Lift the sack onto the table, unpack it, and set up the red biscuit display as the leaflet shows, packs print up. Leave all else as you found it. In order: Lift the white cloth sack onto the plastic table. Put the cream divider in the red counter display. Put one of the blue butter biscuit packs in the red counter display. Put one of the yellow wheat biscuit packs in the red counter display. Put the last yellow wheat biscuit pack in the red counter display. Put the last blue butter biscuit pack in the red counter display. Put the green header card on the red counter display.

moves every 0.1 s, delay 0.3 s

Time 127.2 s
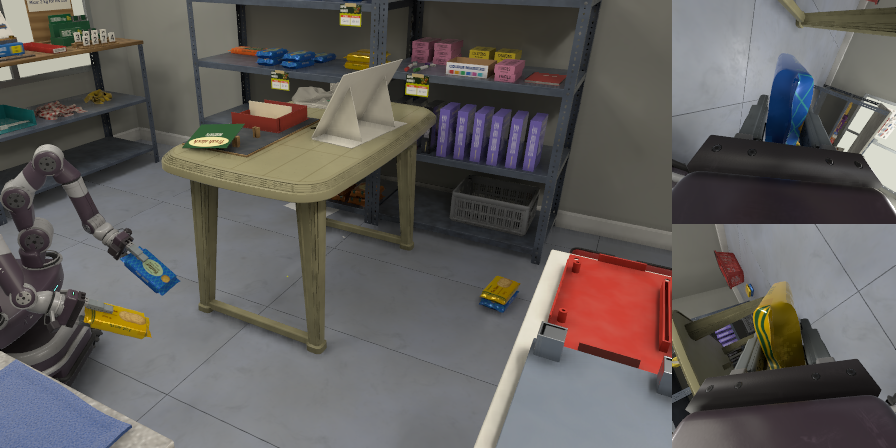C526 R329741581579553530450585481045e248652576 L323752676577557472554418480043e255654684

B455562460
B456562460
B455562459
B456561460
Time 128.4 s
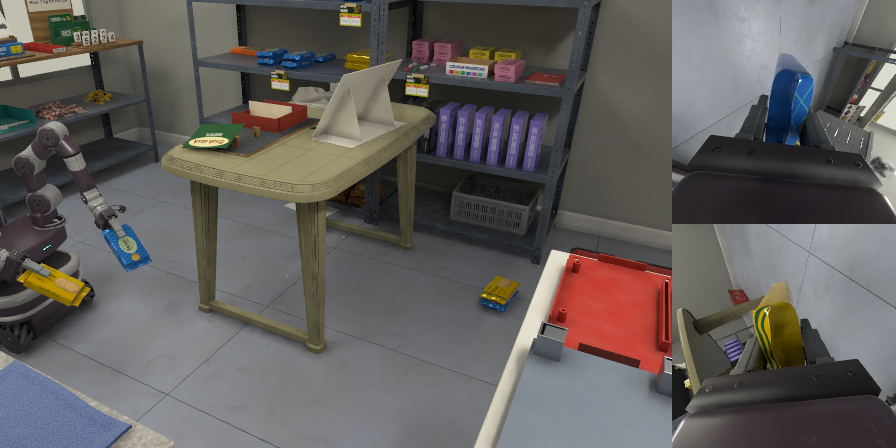C526 R261742629585553501447585500045e182652655 L288752720563557447544418463043e227654754

B460554464
B461553465
B463551467
B464549468
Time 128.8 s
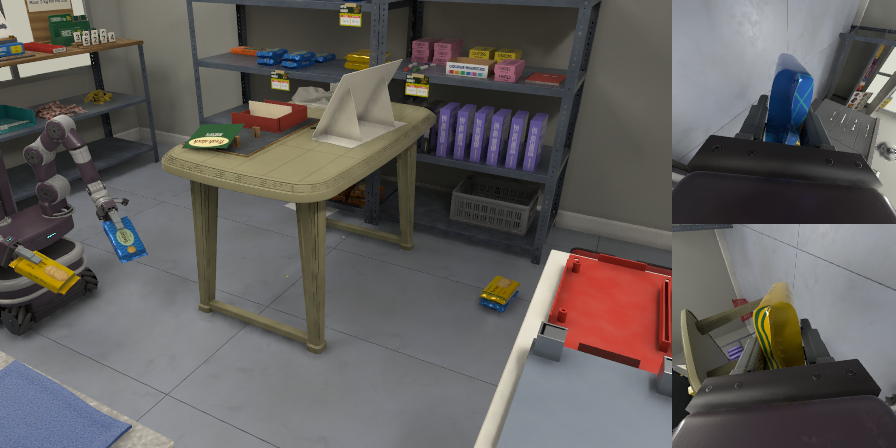C526 R241742652584553490447585506045e168652684 L280752739556557440539418458043e223654777

B466546469
B467545471
B469543472
B470541473
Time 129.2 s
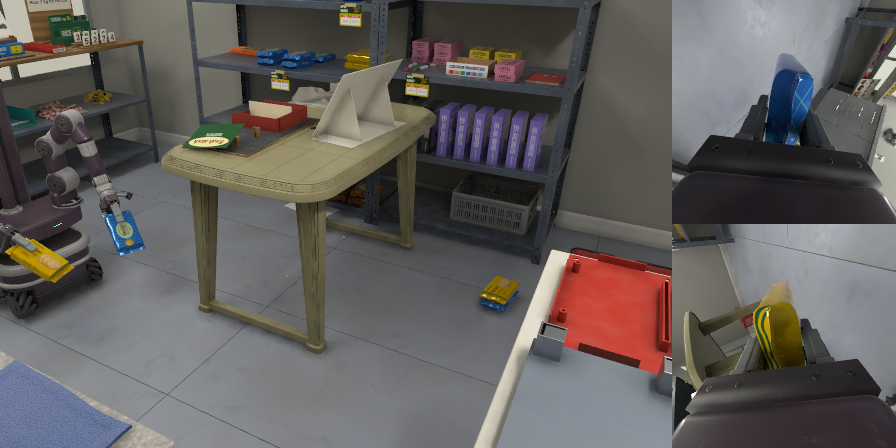C526 R227741672583553481448585512045e157652712 L275752755549557434534418454043e222654799

B471539474
B473536476
B475534478
B477531480
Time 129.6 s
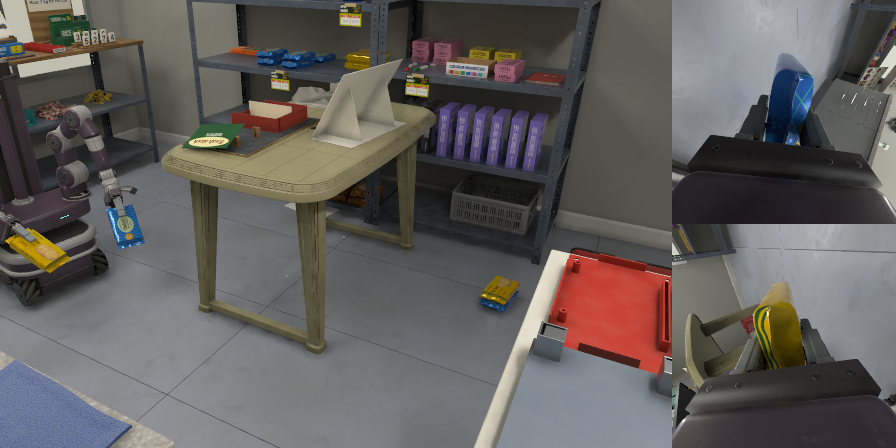C526 R217742690581553474450585516045e151652736 L272752769543557430530418451043e223654817

B478529481
B480526483
B482524484
B485521486
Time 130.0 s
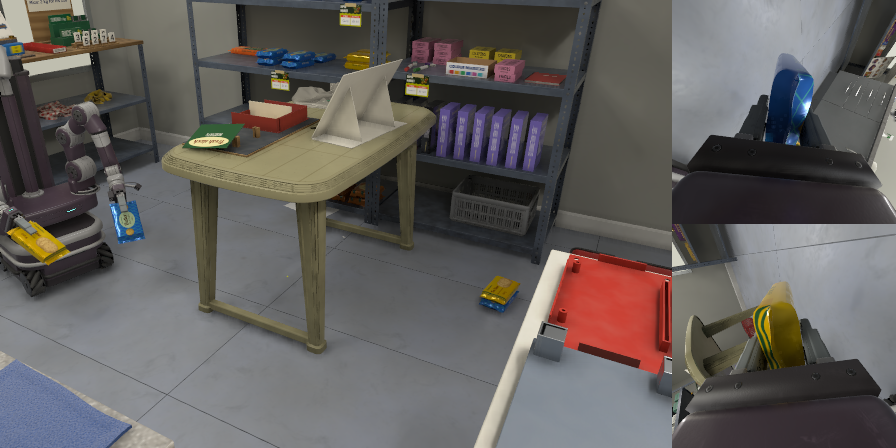C526 R211742704579553470451585519045e148652755 L270752779539557428527418449043e225654831

B487518488
B488515490
B490513491
B492510493
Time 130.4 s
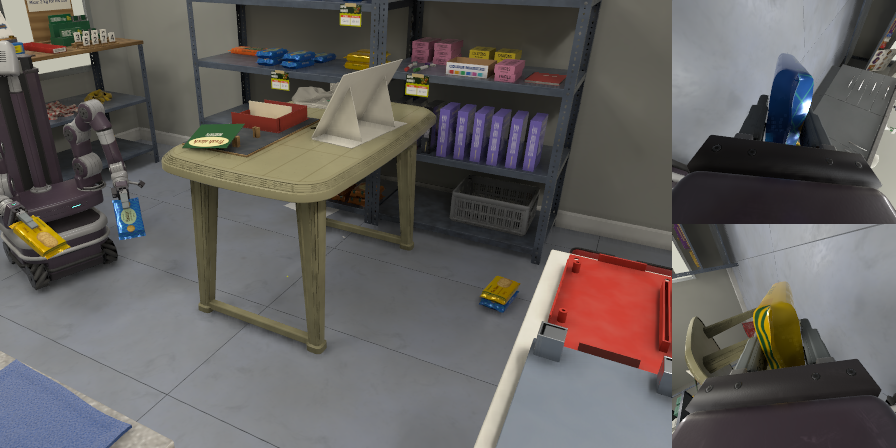C526 R206741716577553465452585522045e146652769 L270752788535557426524418448043e227654841

B495507496
B497504498
hold
hold
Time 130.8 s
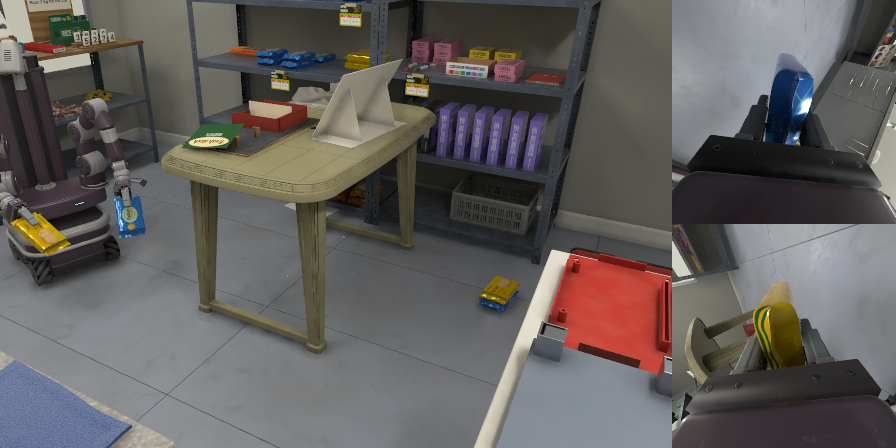C526 R204742722576553463452585523045e145652777 L270752792533557425523418447043e229654846

hold
hold
R500495500e500496501 L500496500e500497500
R500491500e500492501 L500491500e500492500
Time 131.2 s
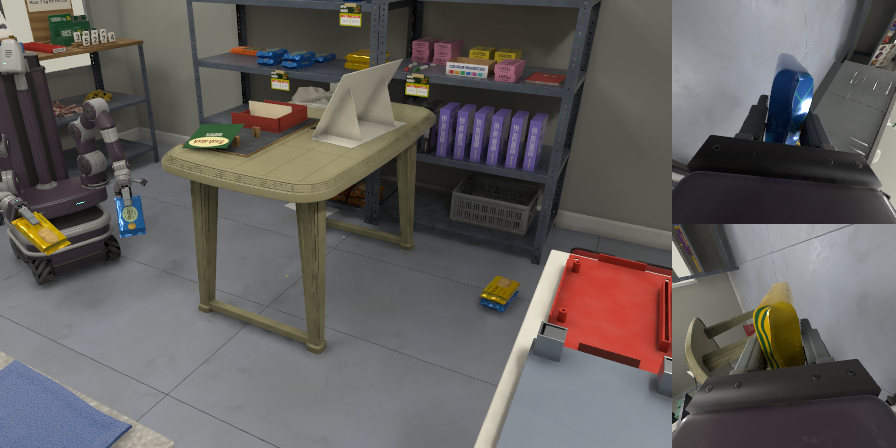C526 R204742723576553463453585523045e145652778 L270752793532557425523418447043e229654847

R499486501e500487500 L500486501e500486500
R499481501e500482500 L499481501e500482500
R500477500e500479501 L500477500e499479500
R500474500e499477503 L500474500e496477502
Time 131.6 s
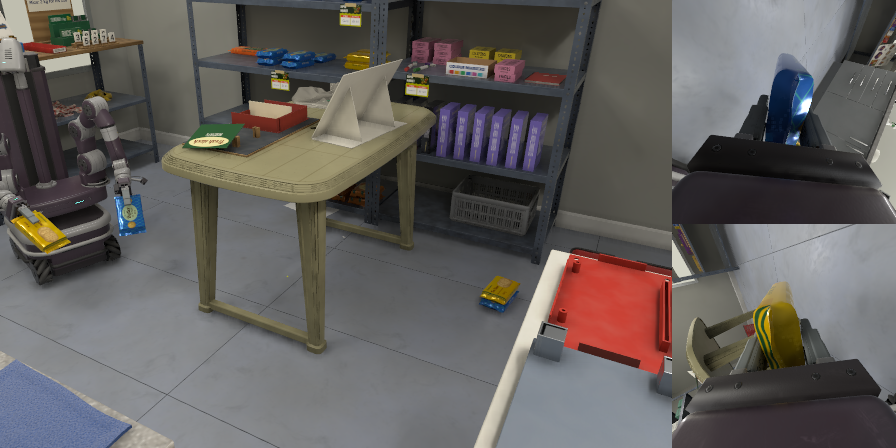C526 R204739723576553463452585523045e145650778 L270750793532557425523418447043e229653847

R500472500e498476504 L500472500e495475503
R500473500e499476502 L500473500e497476501
R500476500e500477500 L500476500e500477500
R499478500e500479499 L500478500e502478499
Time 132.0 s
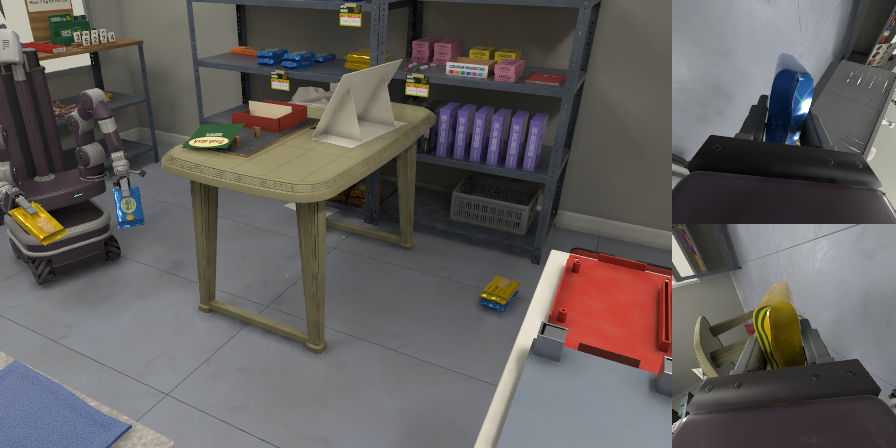C526 R204729723576553463452585524045e145641779 L270739793532557425523418447043e228644848

R500478500e500478500 L500478501e501478500
R500477500e500478500 L500477501e500478500
R500477501e500478501 L499477500e499478500
R499476501e500478501 L499477500e499478500
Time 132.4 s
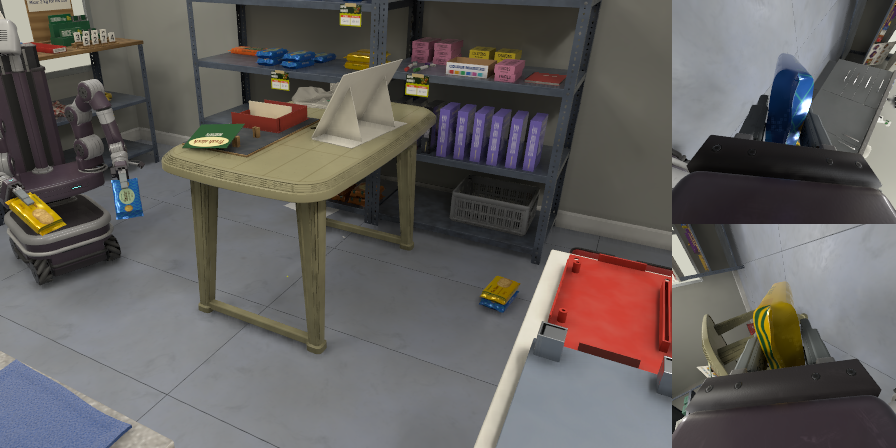C526 R204719723576553463453585523045e145631779 L270729793532557425523418447043e227633848

R499476500e500477500 L500477500e500478500
R500477500e500478500 L500477500e500478500
R500477500e500479501 L500477500e500478500
R500477500e500478500 L500477501e500478500
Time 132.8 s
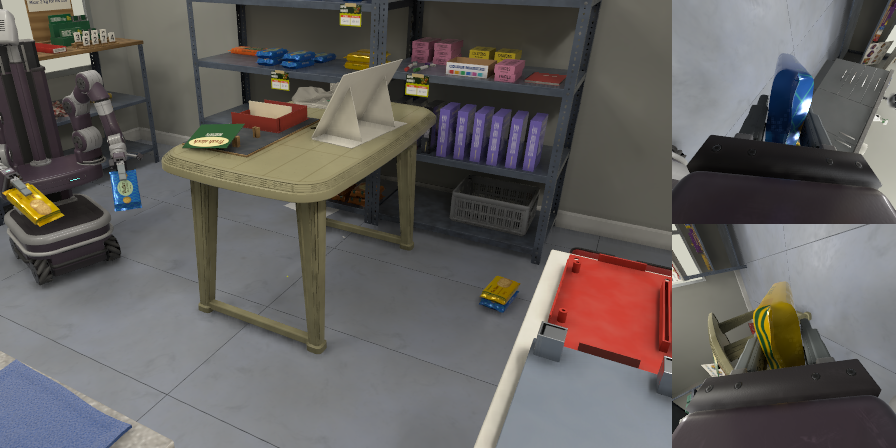C526 R204709723576553463452585523045e145622780 L269720793532557425523418447043e227624848

R500478500e500478499 L500478501e501479500
R500477501e500478500 L500478500e500478500
R499477501e500478501 L500478500e500478500
R499477500e500479501 L499477500e499478500
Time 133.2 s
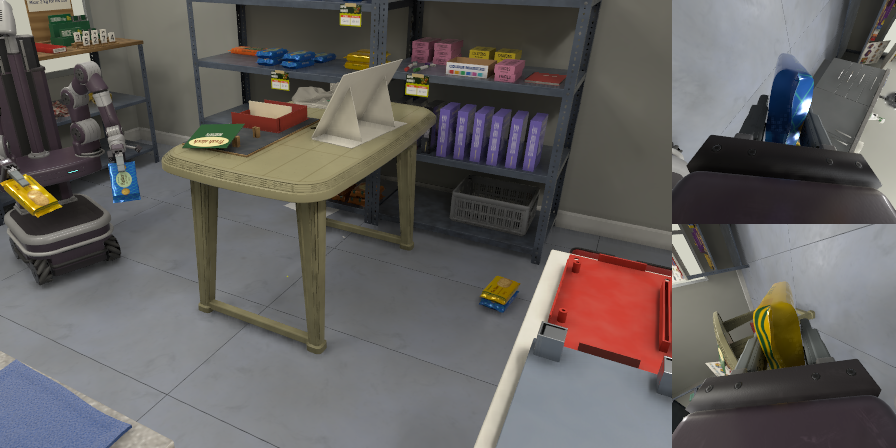C526 R204700723576553463452585523045e145612780 L270710793532557425523418447043e227614848

R500478500e500479500 L499477500e499478500
R500478500e500479500 L500477501e500478500
R500479501e500479499 L500479501e502480499
R499483501e501481496 L500484500e505482498
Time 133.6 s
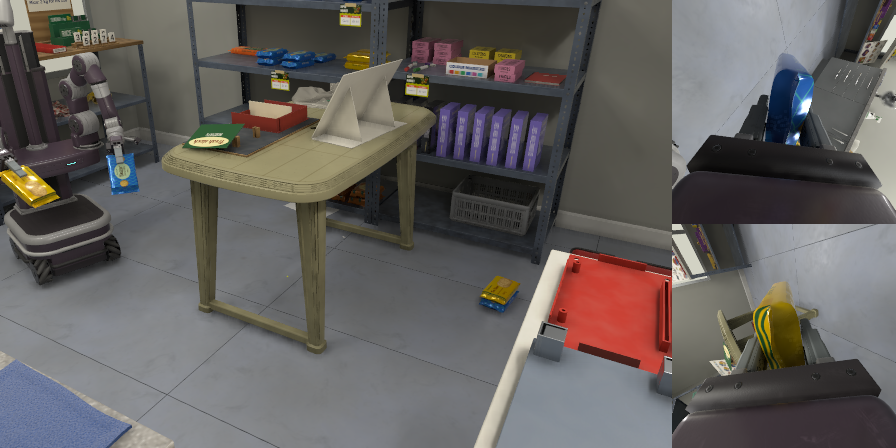C526 R204690723576553463453585523045e145603780 L270701793532557425523418447043e227605848

R499488500e502486496 L500489500e504487498
R500493500e501493498 L499493500e502493499
hold
hold
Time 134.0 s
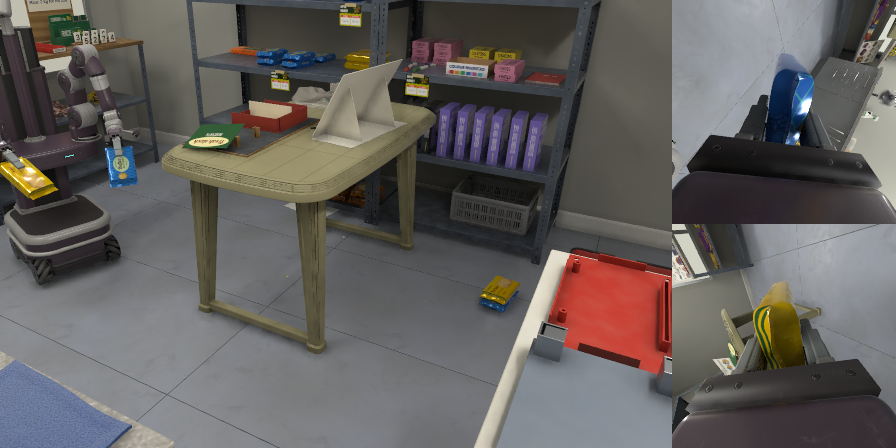C526 R204683723576553463453585523045e145594779 L270693793532557425523418447043e228596848

L500498501
hold
hold
R499497500 L500497500
R499494500e500495501 L500494500e499495500
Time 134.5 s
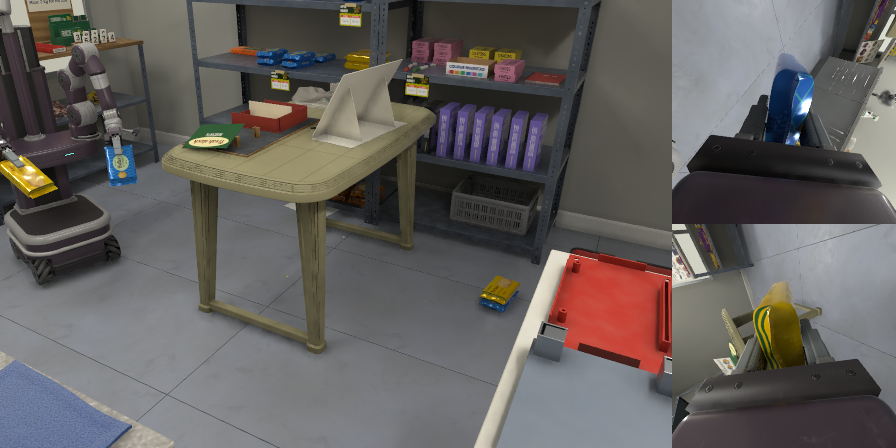C526 R204682723576553463453585523045e145592778 L269693793532557425523418447043e229595847

R499489501e500490500 L499489500e499490500
R500484501e500485500 L499484501e500485500
R500480500e500482501 L500480501e499482501
R500476500e498479504 L500476500e496479502
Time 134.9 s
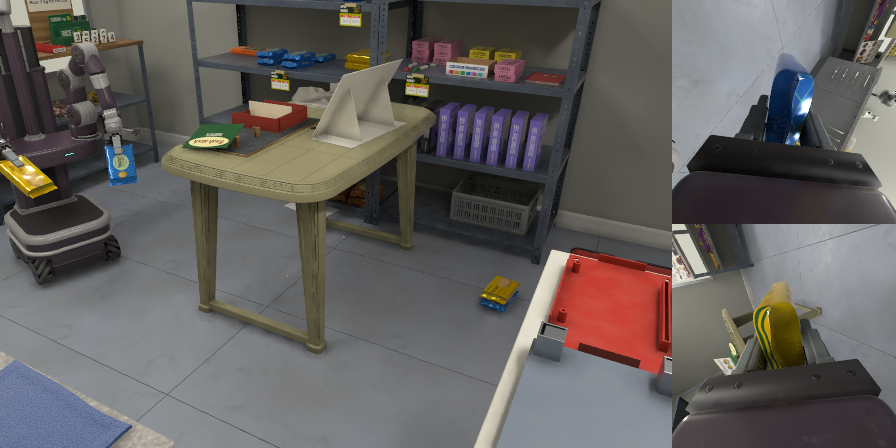C526 R204681723576553463453585524045e145592778 L270692793532557425523418447043e229594847

R499475500e498479504 L500475500e496478502
R499476501e499479503 L499477501e498479501
R500478500e500479501 L499479501e500480500
R500479500e500479500 L500479500e500480500
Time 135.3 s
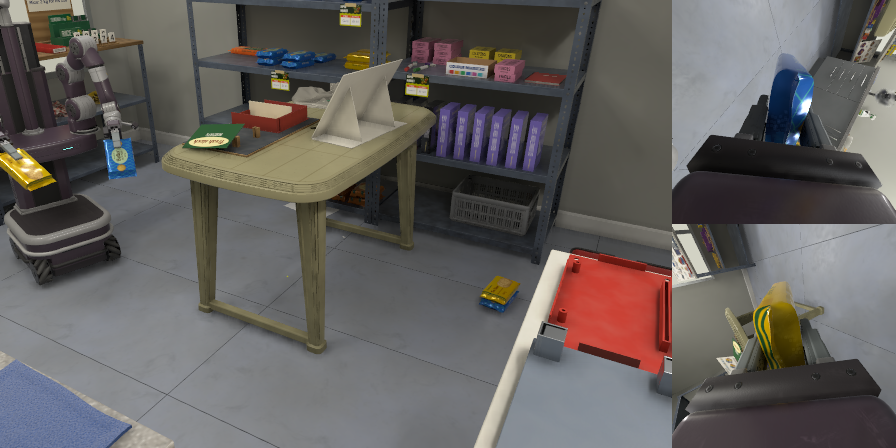C526 R204673723576553463452585524045e145584779 L270683793532557425523418447043e228586848

R500478501e500479500 L500478500e499479500
R499477501e500479501 L499478501e499479500
R499478500e500479500 L499479501e501479500
R500479500e500480500 L500478500e500479500
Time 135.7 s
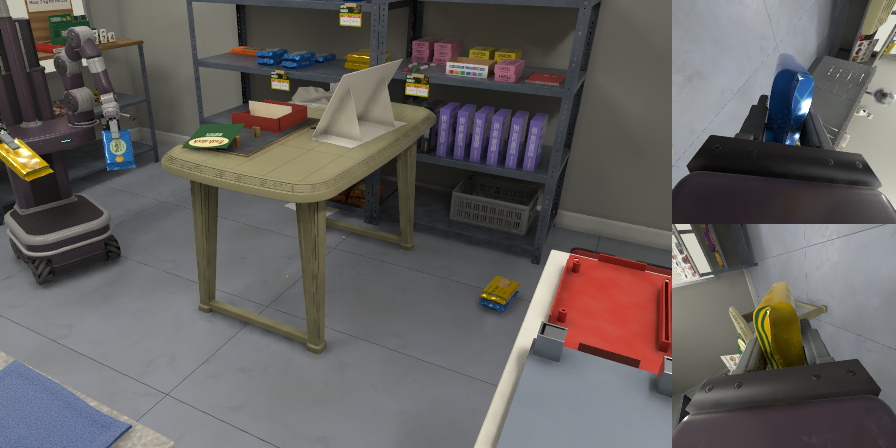C526 R204664723576553463452585523045e145575780 L270674793532557425523418447043e227577848

R500479500e500480500 L500479500e500480500
R499477501e500479501 L500478501e499479501
R499479501e500479500 L500479501e500480500
R500479500e500480500 L500478500e500479500
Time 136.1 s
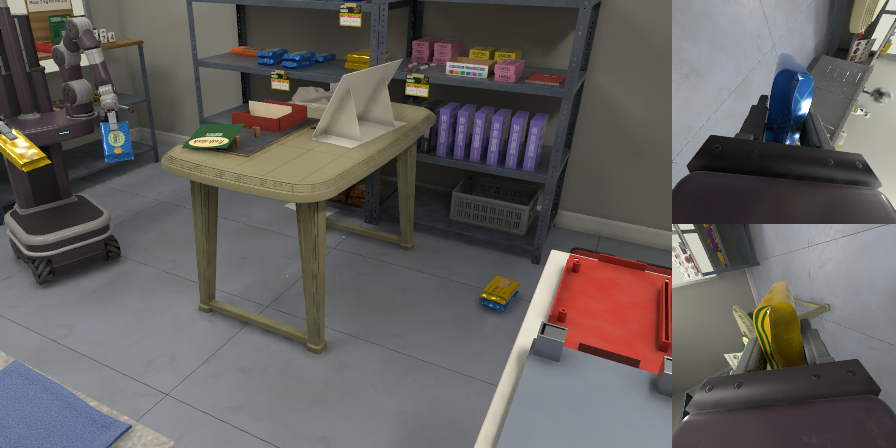C526 R204655723576553463452585524045e145566780 L270665793532557425523418447043e227568848

R500479500e500480500 L499479500e500480500
R499478501e500479501 L499479501e500480500
R499479501e500480500 L500479501e500480500
R500479500e500480500 L500478500e500479500
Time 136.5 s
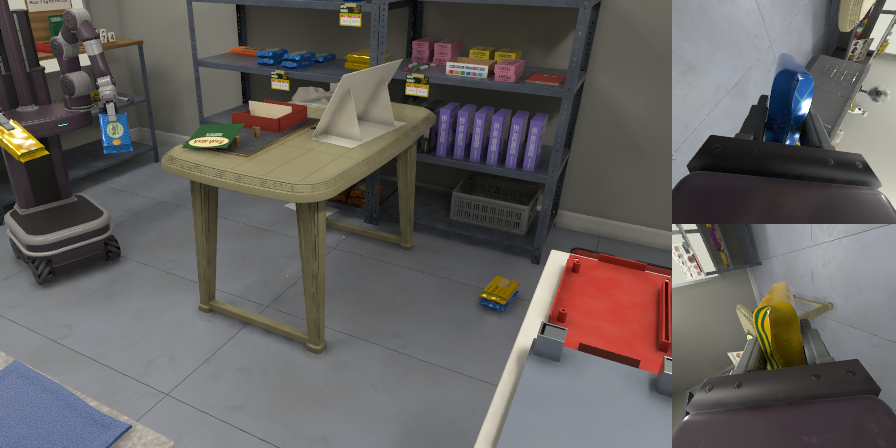C526 R204646723576553463453585523045e145557780 L270656793532557425523418447043e227559848

R500480500e500480500 L500480500e500480500
R500479501e500480501 L499480500e500480500
R499479501e500480500 L499479501e500480500
R499478501e500479500 L499478501e500479500
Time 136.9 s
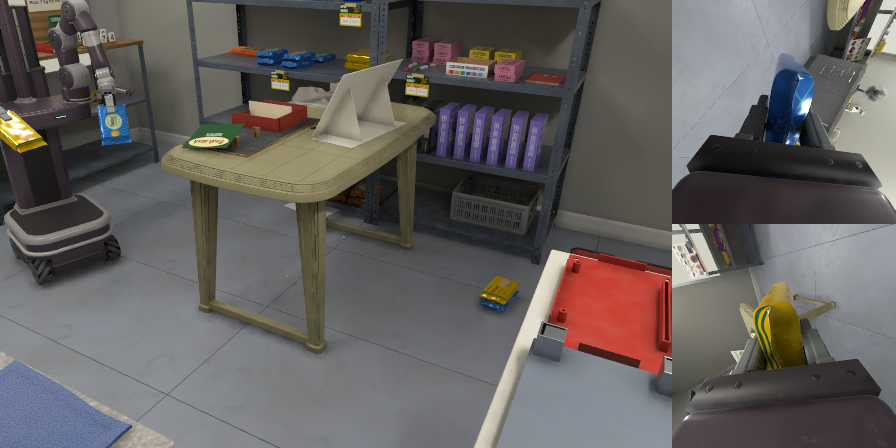C526 R204637723576553463452585523045e145548780 L270647793532557425523418447043e227550848

R499479500e500480500 L500479501e501480500
R500481500e501481499 L500482500e502482499
R500485500e502484496 L499486500e504485498
R500491501e501489497 L499490501e503490498
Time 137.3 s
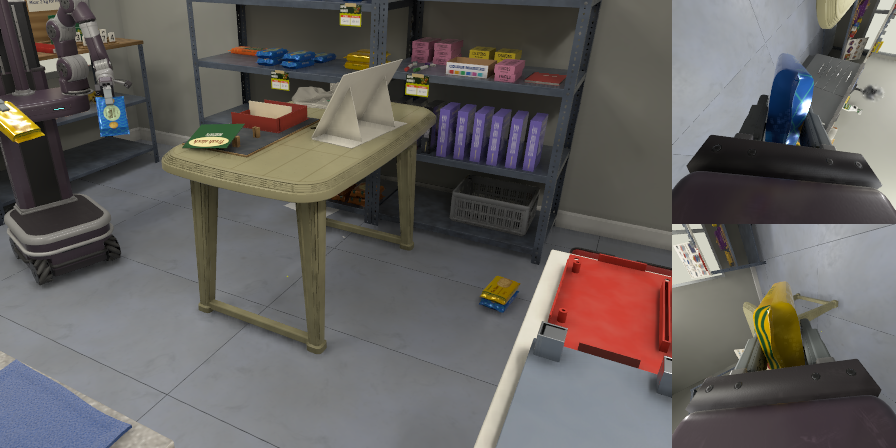C526 R204630723576553463453585523045e145539779 L270640793532557425523418447043e227542848

R499495501 L500495501
hold
hold
hold
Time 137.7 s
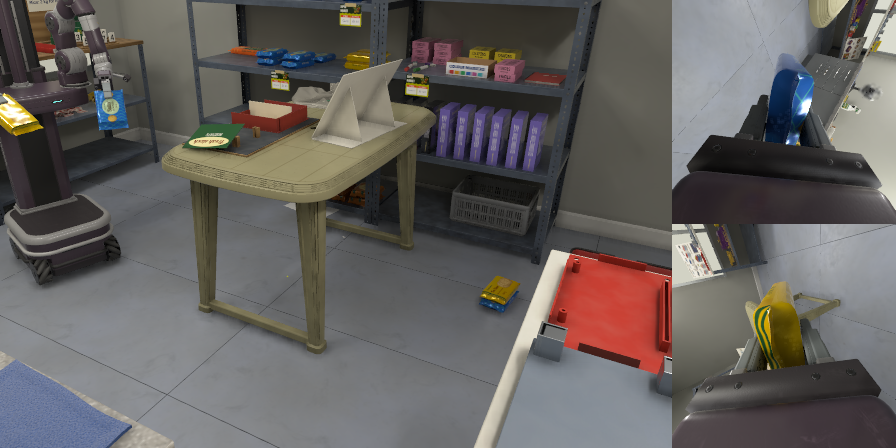C526 R204623723576553463452585523045e145533778 L269633793532558425523418447043e229535847

hold
hold
B502504503
B506512508
B511521514
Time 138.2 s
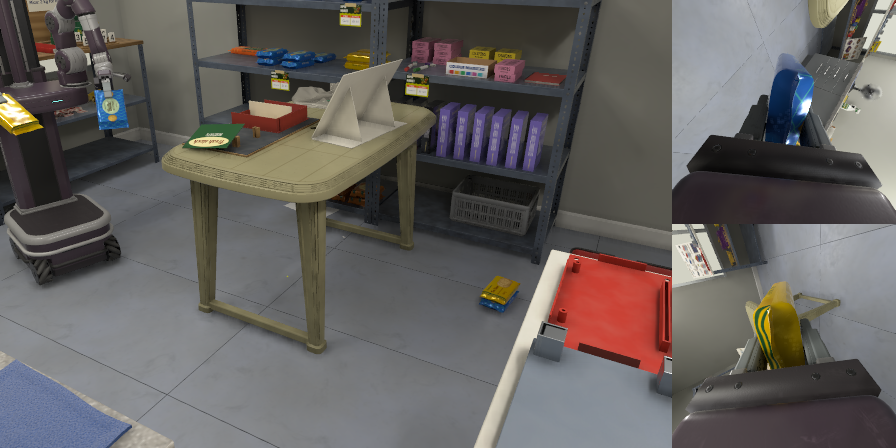C526 R204622723576553463453585523045e145533778 L270633793532557425523418447043e229535847

B515528520
B519536526
B523543531
B525548535
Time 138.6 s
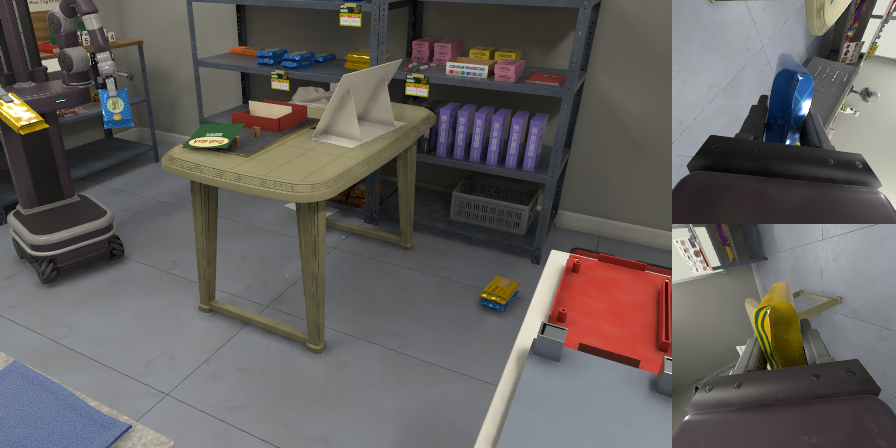C526 R211622726577553465452585522045e152533780 L275633797534557426524418448043e234535851

B527553538
B529557541
B531560543
B531561543
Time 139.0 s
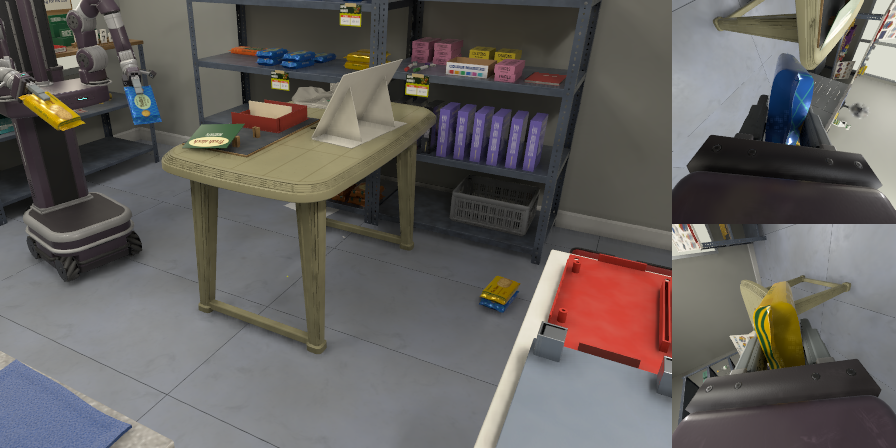C526 R241622736580553472450585518045e176533785 L298633813541557429528418450043e251535863

B531561543
B531560544
B529557542
B528554539
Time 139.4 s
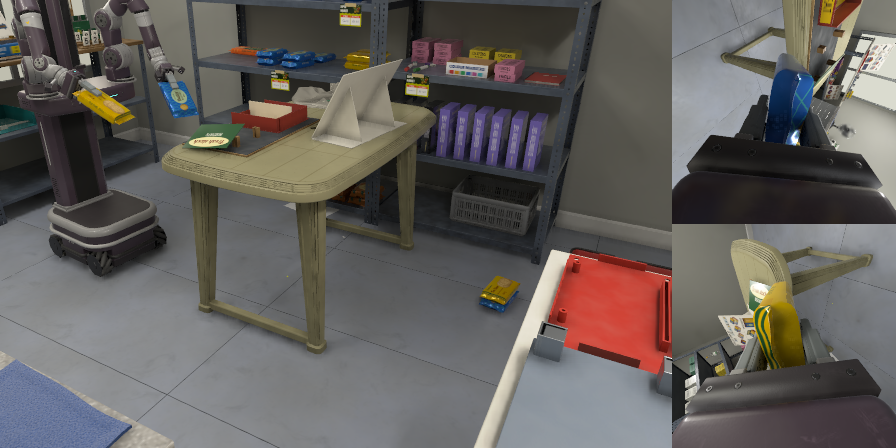C526 R280623756583553482448585512045e210533796 L328633839549558435535418454043e275535883

B526550535
B523544531
B519537527
B516530522
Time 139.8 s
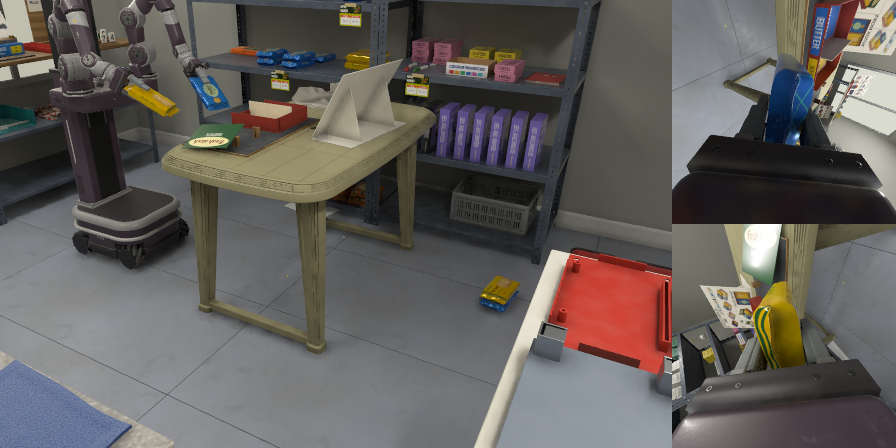C526 R317622781584553493447585505045e241533811 L353633869557557441540418459043e295535905

B512522516
B508514510
hold
hold
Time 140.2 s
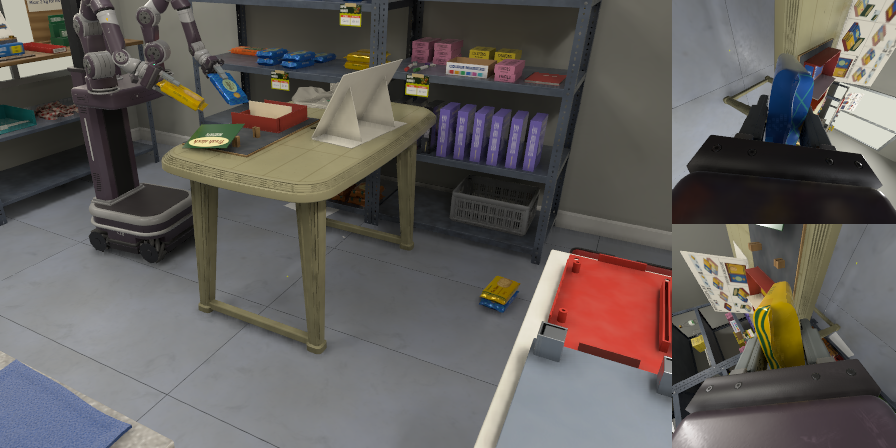C526 R339622800585553500447585500045e261533823 L367633891562557446544418463043e306535922

hold
hold
hold
hold
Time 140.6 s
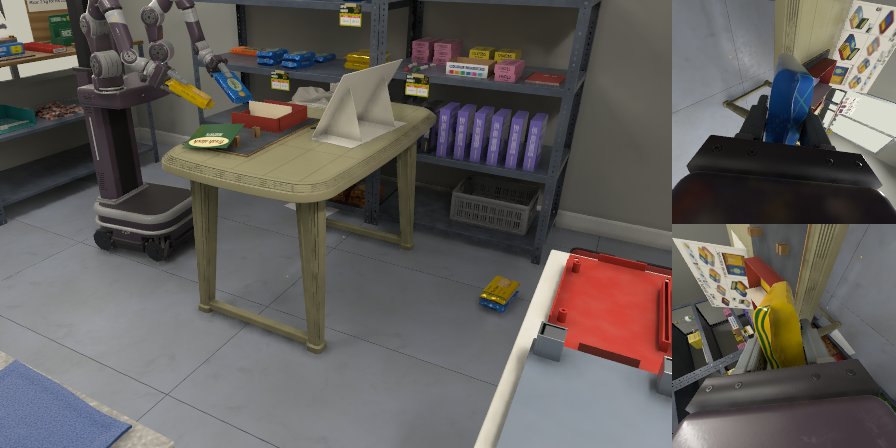C526 R343622803585553501447585499045e265533826 L370633895563557448544418463043e309535925

hold
hold
R506495500 L503493497500500498500
R514490499499500500500 L509485493501501496500
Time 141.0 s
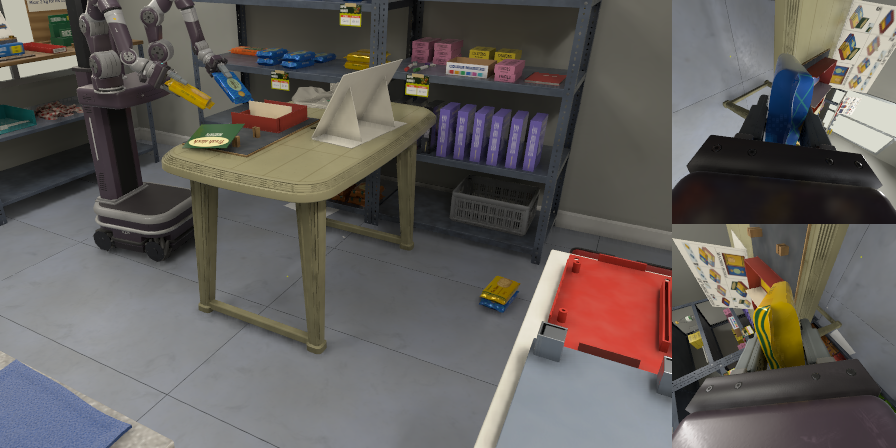C526 R343622803585553501447585499045e265533826 L370633895563557448544418463043e309535925

R527484497499500501500e501499502 L518474487502502494500e493489494
R537479495498501501500 L526464481502502492500
R544476493497503501500 L530461477502501492500
R547477491496506500500e508500500 L531461475502500492500e495491492
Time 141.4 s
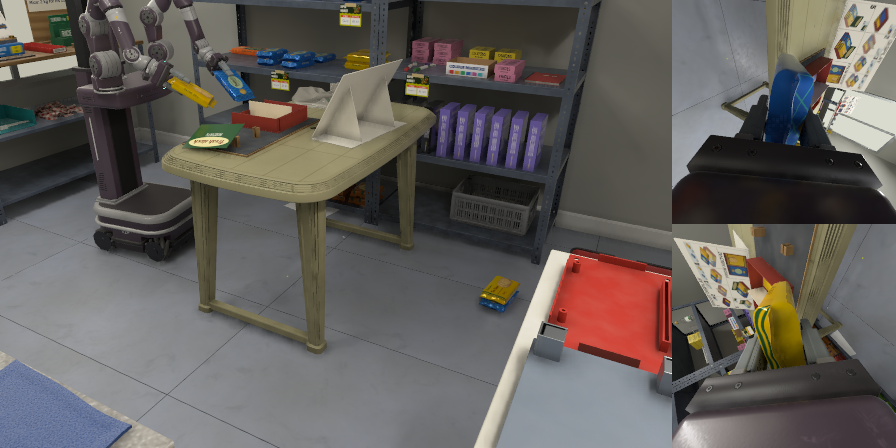C526 R347620803584554501446584499045e266532826 L373629893564556448541417462043e307534924

R550479491495509499500 L533462474502498492500
R551483492496510499500 L534466473502497493500
R551488496500510500500 L536469471501496495500
R550494500503510501500e542504496 L536474469500495497500e506503493
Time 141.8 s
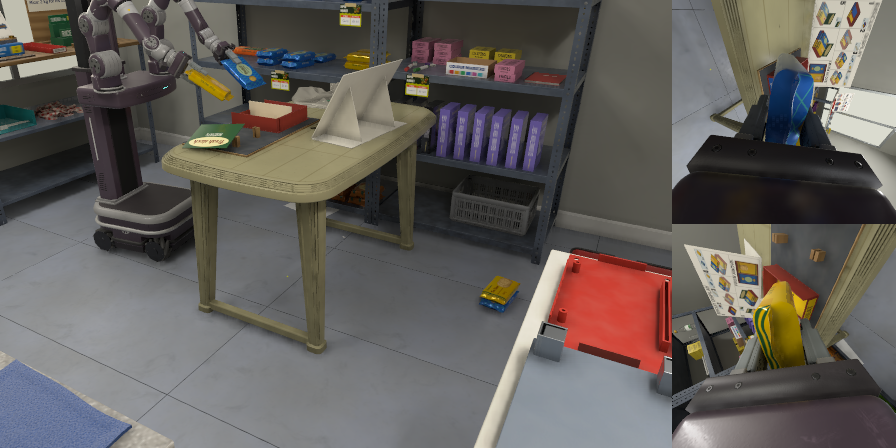C526 R368611799583556492444583498045e271533827 L387613883570551450532415457043e304529921

R549500506507508503500e543509497 L534479467499494499500
R549506510509507503500e540525499 L531485464498495502500e522508480
R546507508506509500500 L527493461497497505500e529506477
R541505504503511497500e514528503 L525499460497497506500e528512476
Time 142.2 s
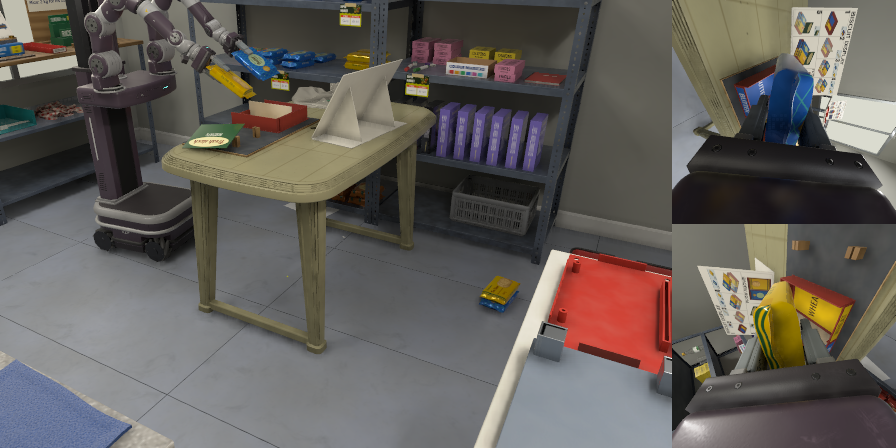C526 R390608798579559480442581507045e285537826 L403601870576549456530415458043e307530916

R531504500500511496500 L524506459496497507500
R524501499498509496500 L523512457496497508500
R513499498497506496500 L523519458497496508500
R503498499 L522523462499493506500
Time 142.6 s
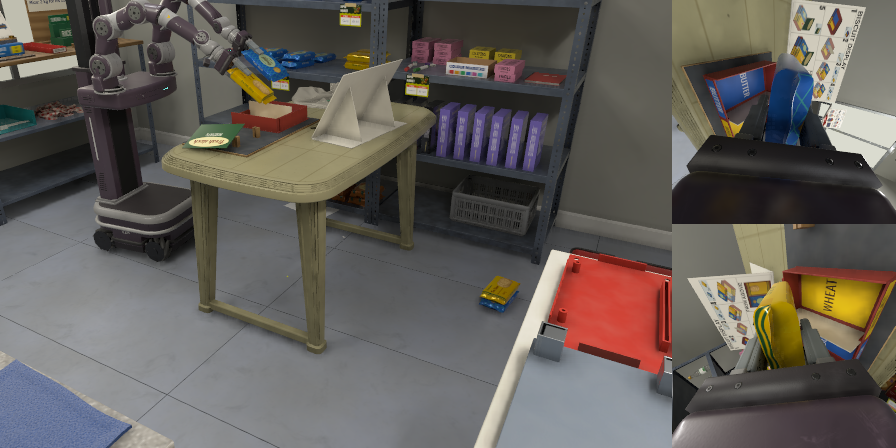C526 R410612801575561474443579522045e301550827 L416600853573554459541417462043e318535907

L517519472499492503500
L511512482499494501500
L506506492
L502502498500499499500
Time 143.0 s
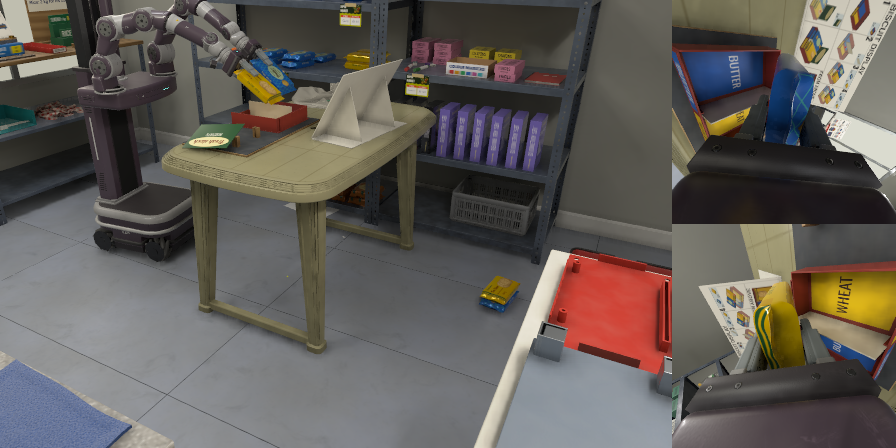C526 R415613800575558467447582524045e306557829 L427609835570562463553421468043e330548894

hold
hold
hold
hold
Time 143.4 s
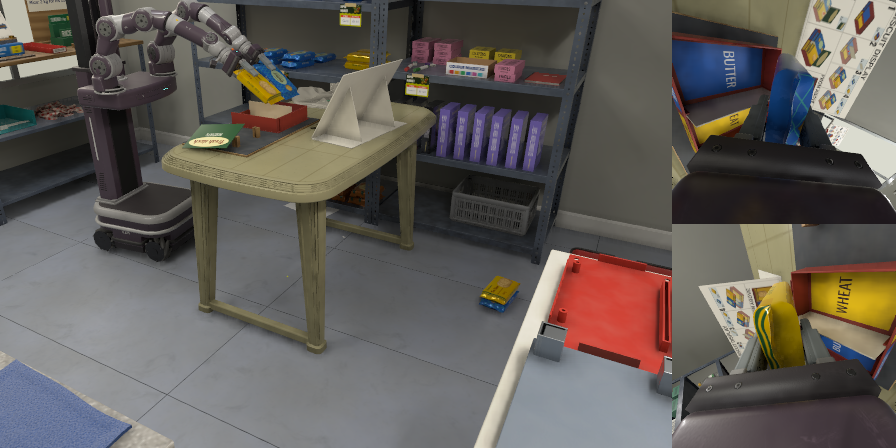C526 R415613801574558467447581524045e306557829 L429612832571562466555421471043e334554890

hold
L498498502
hold
L499497502500500500500
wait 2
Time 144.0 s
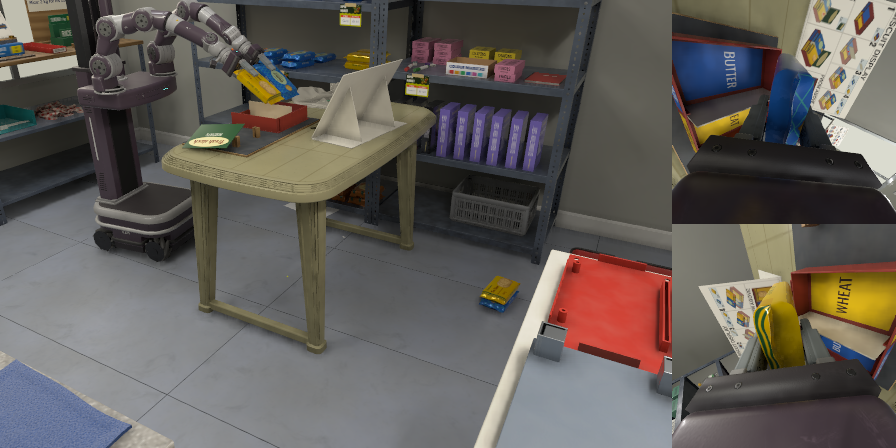C526 R415613800574558467447581524045e306557829 L429612832571562466555421471043e334554890

R500501501500501500500 L500502499499500499500
R503504501499503501500 L501505497
R506510501498504503500 L504511494498499500500
R509516501498505503500 L506515493497499499500
